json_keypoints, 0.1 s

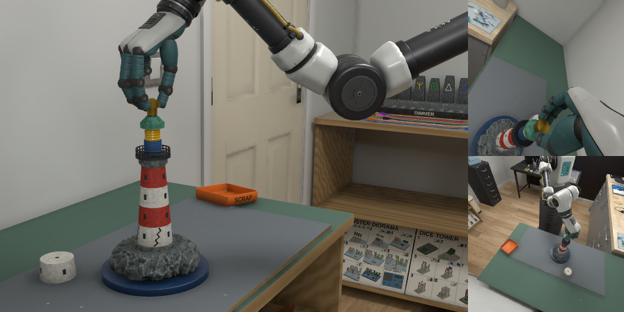R 625 -295 1148, 0 -1 -100, 90 43 -1, 17, tips 16 30 124, 23 63 125, 6 62 125, -10 41 57, -21 40 52. Base. Camera 764 617 1268, -28 -93 -22, -96 29 1
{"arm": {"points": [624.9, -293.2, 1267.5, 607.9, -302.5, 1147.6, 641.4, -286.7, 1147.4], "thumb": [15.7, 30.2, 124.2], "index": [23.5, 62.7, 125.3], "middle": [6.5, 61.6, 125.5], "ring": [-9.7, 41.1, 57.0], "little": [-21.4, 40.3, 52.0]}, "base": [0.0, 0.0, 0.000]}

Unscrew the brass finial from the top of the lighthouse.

{"arm": {"points": [624.1, -295.0, 1267.4, 616.2, -303.6, 1147.5, 630.4, -286.5, 1147.4], "thumb": [15.4, 50.1, 117.3], "index": [21.6, 50.8, 121.3], "middle": [5.5, 50.6, 120.5], "ring": [-10.7, 42.1, 56.0], "little": [-21.4, 41.3, 51.0]}, "base": [-0.1, 0.0, 0.000]}
